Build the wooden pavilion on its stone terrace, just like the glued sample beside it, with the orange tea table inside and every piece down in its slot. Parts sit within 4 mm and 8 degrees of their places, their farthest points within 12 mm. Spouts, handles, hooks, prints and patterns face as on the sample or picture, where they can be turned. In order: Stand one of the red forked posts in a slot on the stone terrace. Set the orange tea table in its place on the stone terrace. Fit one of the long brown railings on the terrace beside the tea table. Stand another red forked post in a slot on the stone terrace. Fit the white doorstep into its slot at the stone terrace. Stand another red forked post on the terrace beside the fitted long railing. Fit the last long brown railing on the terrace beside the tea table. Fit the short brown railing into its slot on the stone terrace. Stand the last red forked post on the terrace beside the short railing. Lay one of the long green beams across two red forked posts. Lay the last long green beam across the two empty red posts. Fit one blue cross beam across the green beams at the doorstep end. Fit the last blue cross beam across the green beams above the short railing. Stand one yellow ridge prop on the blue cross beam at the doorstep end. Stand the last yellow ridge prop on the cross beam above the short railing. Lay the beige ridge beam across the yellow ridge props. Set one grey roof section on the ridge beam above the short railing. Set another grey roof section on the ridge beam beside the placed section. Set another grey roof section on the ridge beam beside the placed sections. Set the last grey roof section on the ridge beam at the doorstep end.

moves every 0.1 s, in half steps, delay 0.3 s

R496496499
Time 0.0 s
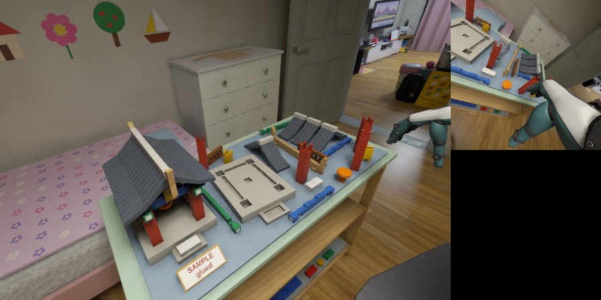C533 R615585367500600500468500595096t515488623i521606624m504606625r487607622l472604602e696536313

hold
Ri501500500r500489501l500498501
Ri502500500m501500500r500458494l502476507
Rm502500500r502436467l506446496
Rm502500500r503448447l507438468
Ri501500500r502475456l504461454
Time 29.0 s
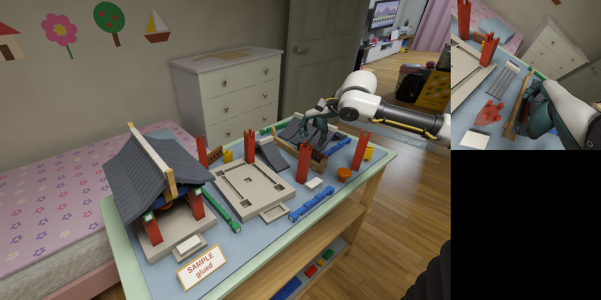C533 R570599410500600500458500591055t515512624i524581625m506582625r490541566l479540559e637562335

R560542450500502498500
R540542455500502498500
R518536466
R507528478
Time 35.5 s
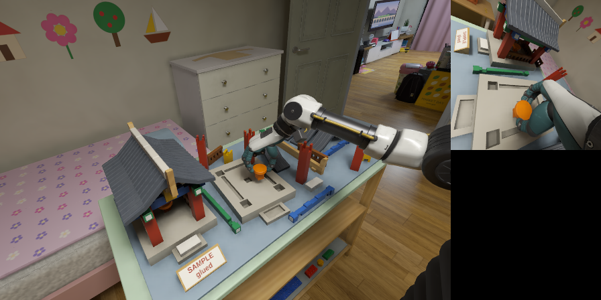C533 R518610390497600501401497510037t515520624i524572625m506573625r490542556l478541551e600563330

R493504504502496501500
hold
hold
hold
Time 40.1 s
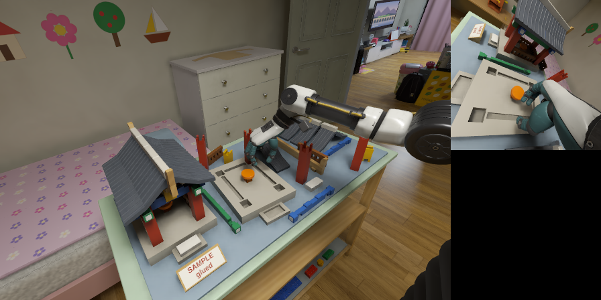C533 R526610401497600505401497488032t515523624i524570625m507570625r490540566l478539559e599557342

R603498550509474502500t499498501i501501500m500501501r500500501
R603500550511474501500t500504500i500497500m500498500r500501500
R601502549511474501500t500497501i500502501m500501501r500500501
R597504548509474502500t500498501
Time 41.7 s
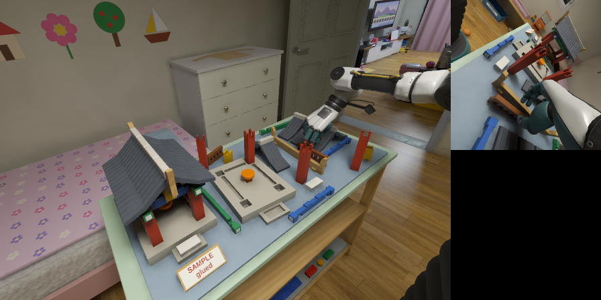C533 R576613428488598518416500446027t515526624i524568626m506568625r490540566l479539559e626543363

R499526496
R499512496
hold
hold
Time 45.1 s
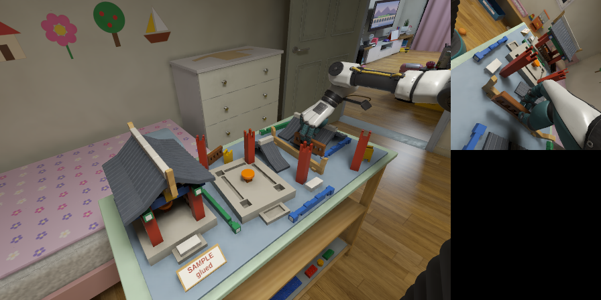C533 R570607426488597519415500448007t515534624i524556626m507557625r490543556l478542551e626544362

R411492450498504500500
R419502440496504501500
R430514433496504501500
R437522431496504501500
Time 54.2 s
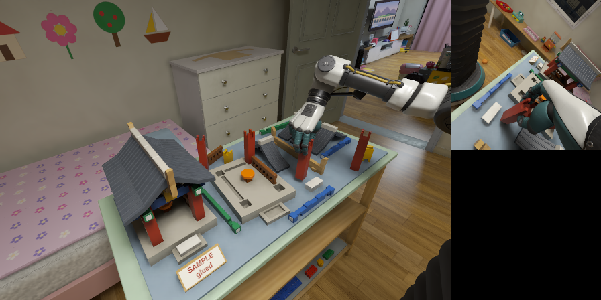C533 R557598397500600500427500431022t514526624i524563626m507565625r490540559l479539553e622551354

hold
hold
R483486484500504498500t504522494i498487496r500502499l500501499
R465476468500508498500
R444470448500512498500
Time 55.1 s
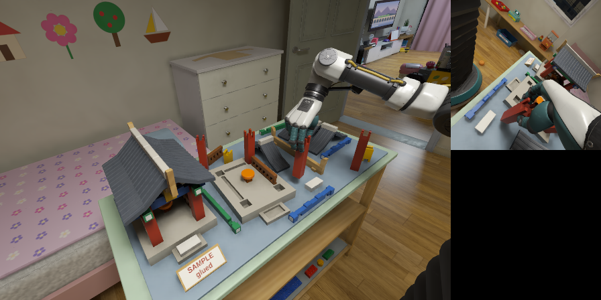C533 R551592391501600499424500435022t515526624i524563626m507564625r490543556l478542551e620553352

R401490444500518500500
R401500451500518500500
R403508458500518500500
R415512466502514501500t503522493i497486495
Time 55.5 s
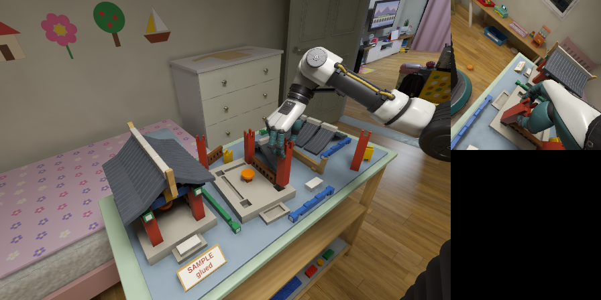C533 R534588378502600498417500445022t515526625i524563626m507564625r490543556l478542551e606558342

R431514472502512501500
R451514479502508501500
R467512486502506501500
R483506492
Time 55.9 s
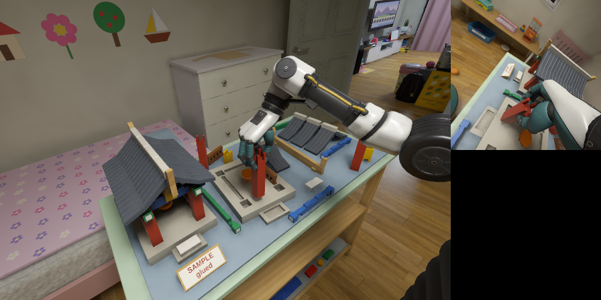C533 R514590370502600497411500455022t515527625i524563626m507564625r490543556l478542551e588558331

R495500495
hold
Rm499492497
hold
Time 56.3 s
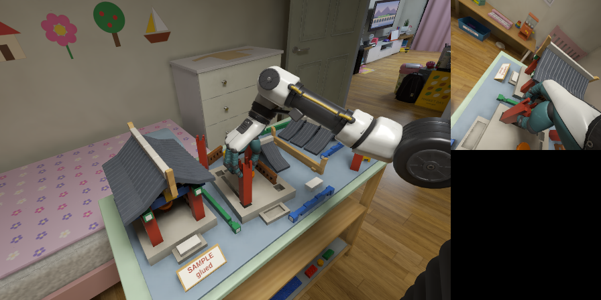C533 R506593367501600498409500459022t515526624i523563626m507564625r490543556l478542551e582557327

R501498498498498500500
R503500497498494500500
R503502497498494499500
R501502498
R501504498
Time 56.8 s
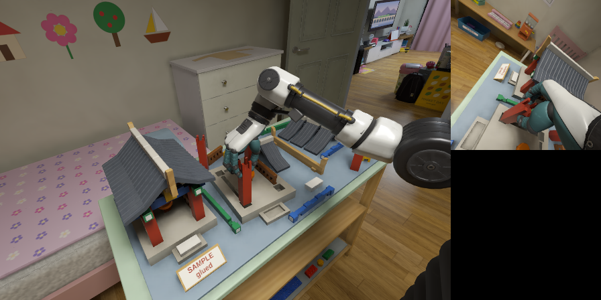C533 R506593367501600498409500459022t515527624i523563626m506564625r490543556l478542551e582557327

R501506498
R501508498
R500508498
R501510498
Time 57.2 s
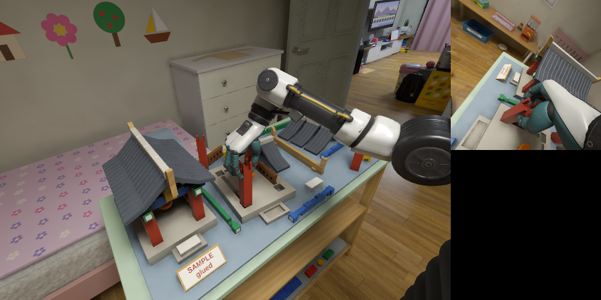C533 R507594367501600497410500456022t515527624i523563626m506564625r490543556l478542551e582557328

R501512498
R501514498
R501514498
R501516496
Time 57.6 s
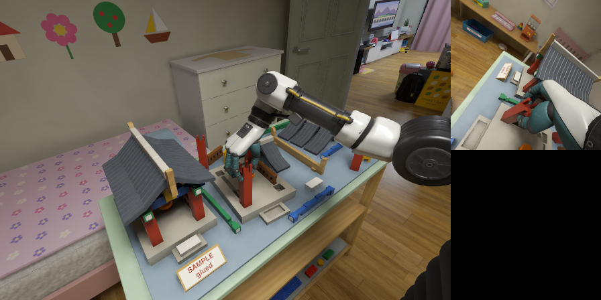C533 R507596367501600497410499456022t515527624i523563626m506564625r490543556l478542551e582557328

R503516495
R503516495
R501514498
R501514498
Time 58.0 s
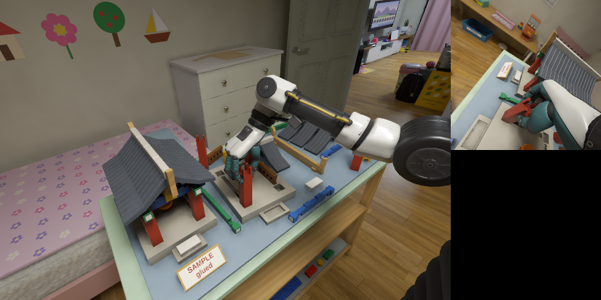C533 R506598367501600497410499456022t515527624i523563626m506564625r490543556l478542551e583557328

R501512498t502522493i498485495m500493498
hold
hold
R503504497
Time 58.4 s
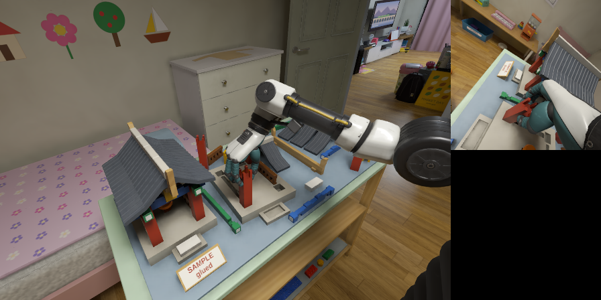C533 R506600367501600497410499456022t515527624i523563626m506564625r490543556l478542551e583557328

R503498497t501516496i499489497m500495499
Rt500506499i500496499m500498499
R501498498t500499500i500501500m500501500
Rt500497500i499503500m500503500
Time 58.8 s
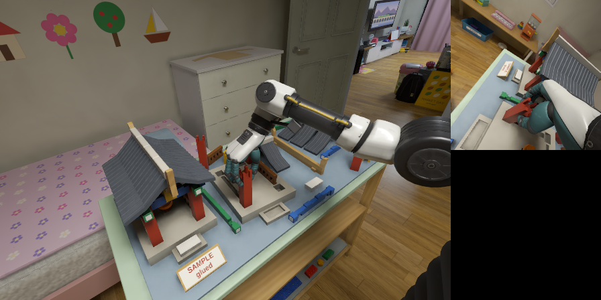C533 R506600367501600497410499456022t515527624i523563626m506564625r490543556l478542551e583557328

Rt500495500i499505500m500505500
Rt500492500i500511500m500509500r500498504l500498504
Rt500496500i500508499m500506500r500499503l500499503
Rr500498507l501498506
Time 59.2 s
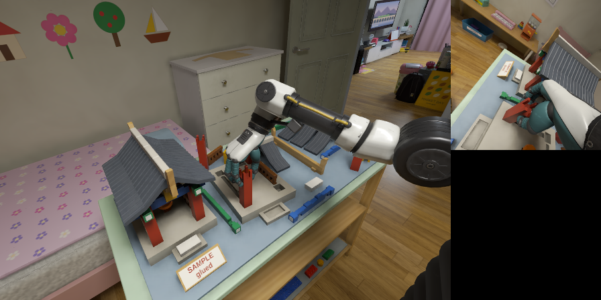C533 R507600367501600497410500456026t515525624i523565626m507566625r490543556l478542551e583557328

Ri500500499r500500504l501500503
Rr500500504l500500503
R501494498r500500502l500500502
R501474498r500500502
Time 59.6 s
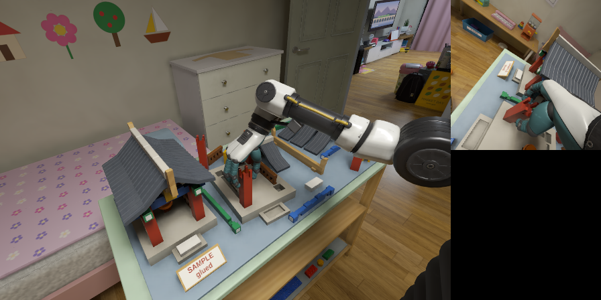C533 R507601367501600497410500456040t515519624i523574625m507574625r490542560l478540554e583557328

R501454498
R500440498r500500502l501500501
R501442498r500499501
R511452501500498500500r500499501
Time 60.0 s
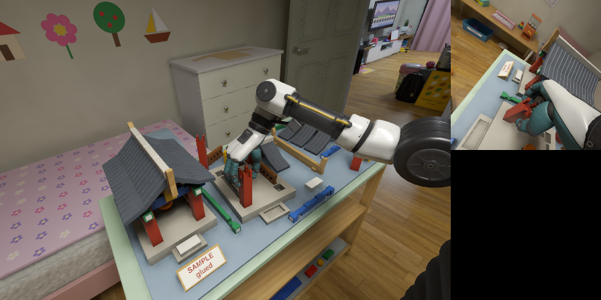C533 R507599367501600496410500456039t515519624i523574625m507574625r490541564l478540558e583557327

R527464508t500494500i501506501m500507500l500499501
R550474516500498502500t500483500i501517501m500518500
R569482522500496502500
R583498527500494502500
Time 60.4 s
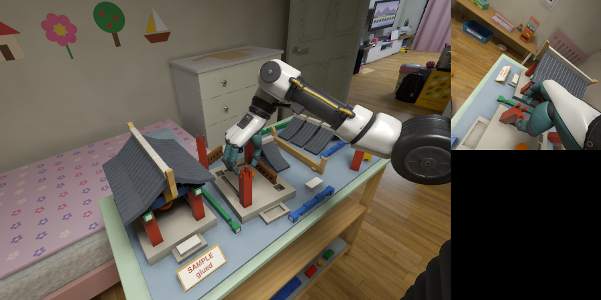C533 R507588367501600497410500456039t515519624i523574625m507574625r490541566l479540559e582556329

R588516529
R588538529500496500500
R586550530500494500500
R583558528502494500500
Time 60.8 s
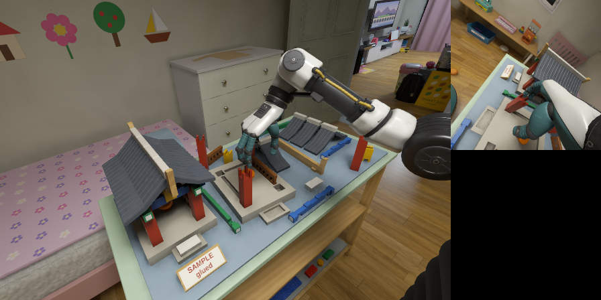C533 R520585372500600497411499453072t514504625i524590626m507591625r490540566l479539560e594559334

R583562528502494500500
R583564527502494500500
R581564527502494500500
R577564526502496500500
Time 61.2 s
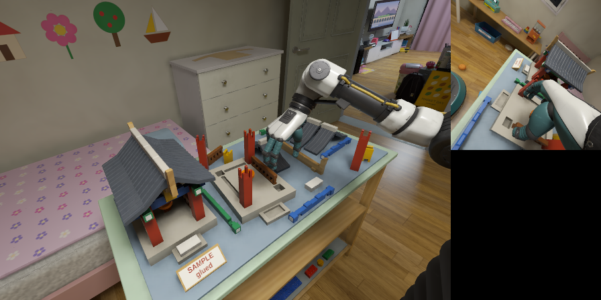C533 R538595379500600498413499450074t514502624i524591626m507591625r490540566l479539560e613561340

R572562525502496500500
R561554522502496500500
R550546516
R534536512502498500500
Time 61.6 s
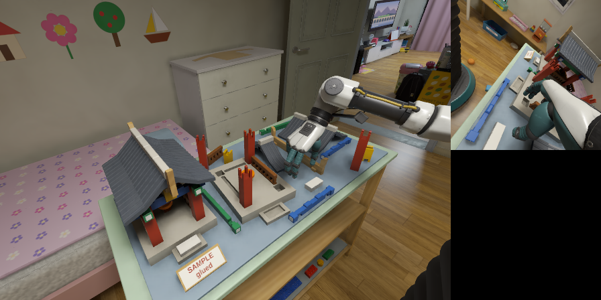C533 R554609384500600499415500447074t514502624i524591626m507591625r490540566l479539560e628559343

R524526506
R511512501
hold
hold
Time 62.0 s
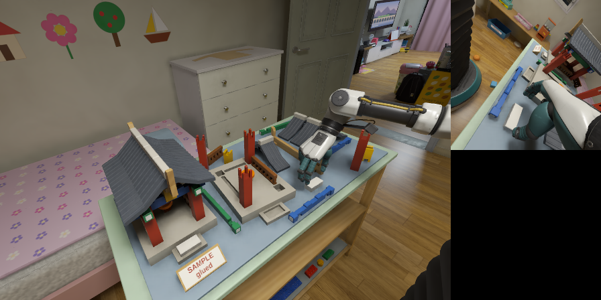C533 R565619388500600500416500445074t514502624i524591626m507591625r490540566l479539560e633557345

hold
hold
R498496499
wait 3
R498512499
R498526499
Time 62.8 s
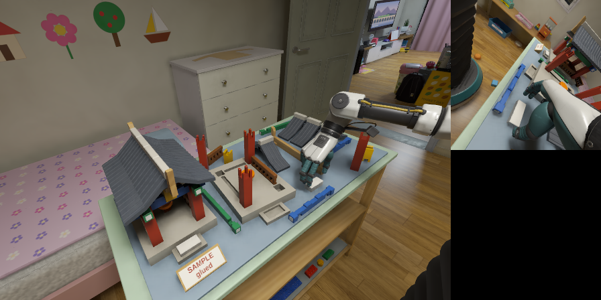C533 R566621389500600500416500445074t514502624i524591626m507591625r490540566l479539560e633557345

R498530499
R500522498
R500512498500500502500
hold
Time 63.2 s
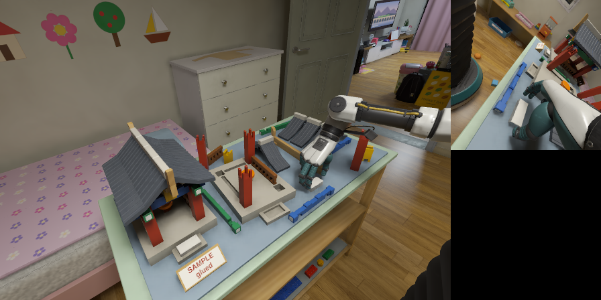C533 R566625389501600500416500445074t514502624i524591626m507591625r490540566l479539560e632558344

hold
Rt501505500i500497500m500495500
hold
Rt500505500m500495500
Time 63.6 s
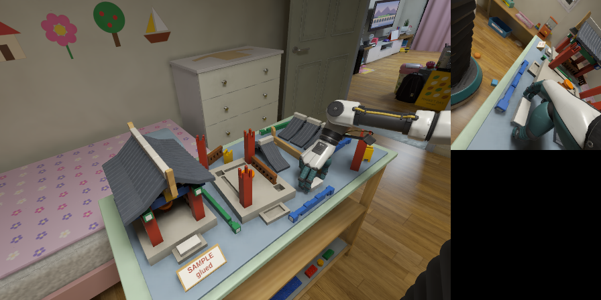C533 R566627389500600500416500445074t514502624i524591626m507591625r490540566l479539560e630559344

Rt500505500i500497500m500495500
Rm500495500
Rt500504500i500497500m500495500
Rt500504500i500497500m500495500
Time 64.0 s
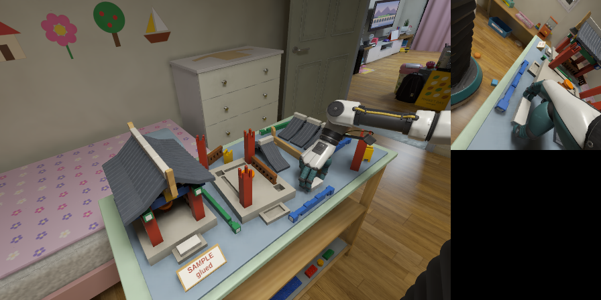C533 R566627389500600500416500445065t515507624i524588626m507586625r490540566l479539560e630559344

Rt500499500i500497500m499500500
Rt500499500i500496500
Ri500496500m500501500
Ri500496500
Rt500504500i499499500m500498500
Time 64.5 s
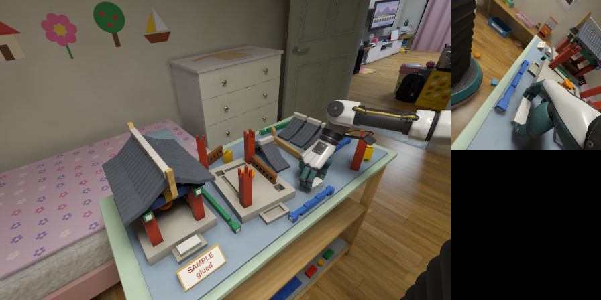C533 R566627389500600500416500445058t515510624i524584626m506582626r490540566l479539560e630559344

Rt501513499i499496499m500494499r500500498l500501498
Rt501522498i499492499m500490498r500500497l501500497
R500496498t501522497i499490498m500490497l501501497
R500492498t501523497i499488499m500488498r500500497l501501497
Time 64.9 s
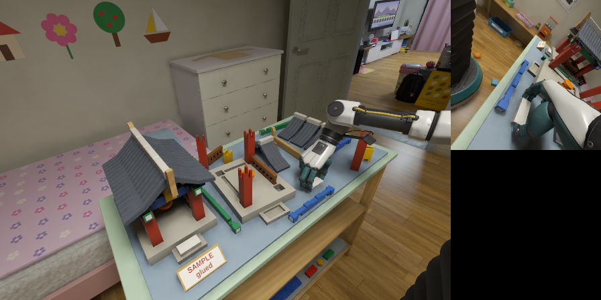C533 R566627389500600500416500445058t515508624i524581626m506583626r490540566l479539560e630559344

R500486498r500500497
R500478498m500488498l500500498
R500472498r500500497l500500498
R500470498
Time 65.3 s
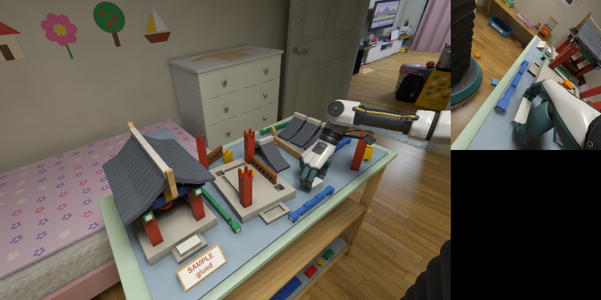C533 R566627389500600500416500445054t515512624i524581625m506581625r490540563l479540556e630558344

R500470498r500501497l500501498
R500478498
hold
Rr500501498l500501498
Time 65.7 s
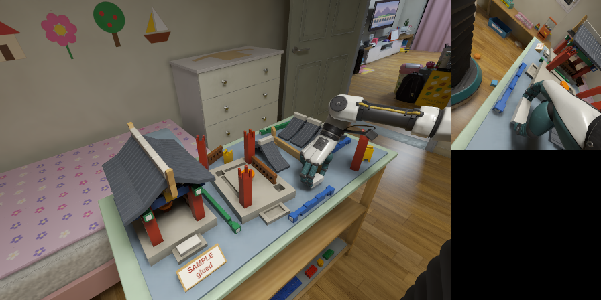C533 R566623389500600500416500445054t515511624i524581626m506580625r490540559l479540554e633558344

hold
hold
R483488484502502501500r499502499
R465478468505502503500
R444472448507504504500
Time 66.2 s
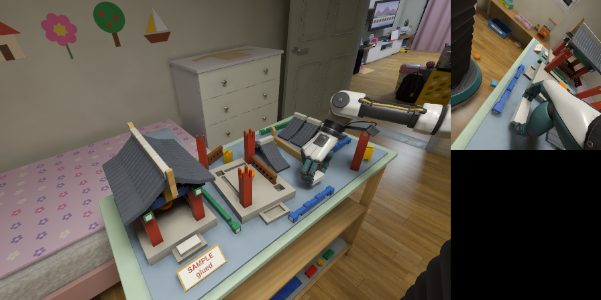C533 R566620389500600500416500445054t515511624i524581626m506580625r490542556l478542551e634557345

R431474437507504504500
R420482427510506506500
R415492424510506506500
R414506429510506506500
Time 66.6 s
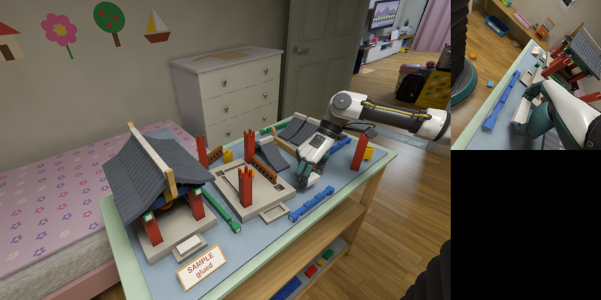C533 R558617382498600503415500447054t515511624i524581626m506580625r490543556l478542551e633560341

R416514437510504506500
R426520451509504504500
R437524464507502504500
R455522476505502503500
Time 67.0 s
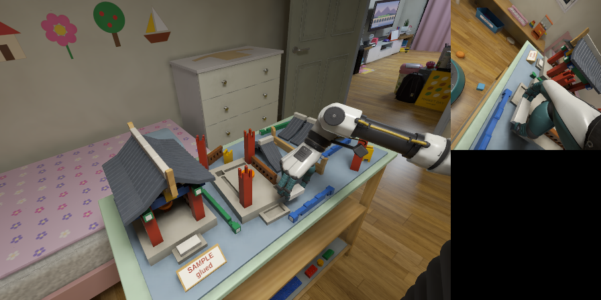C533 R541616368494599510413500450054t515511624i524581626m506580625r490543556l478542551e622568325

R469518485
R486510493502502501500
R493502498
hold
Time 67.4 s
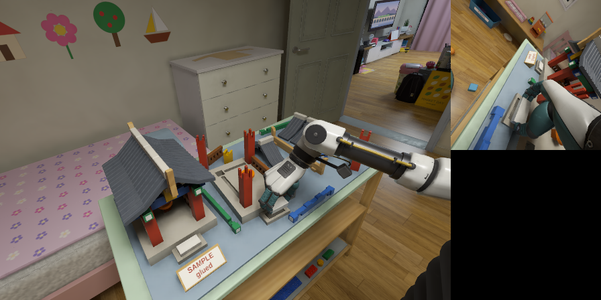C533 R529621362492599514412500452054t515511624i524581626m506580625r490543556l478542551e609570314

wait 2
R501500498
R501504498
R501508498500498500500
R501508498
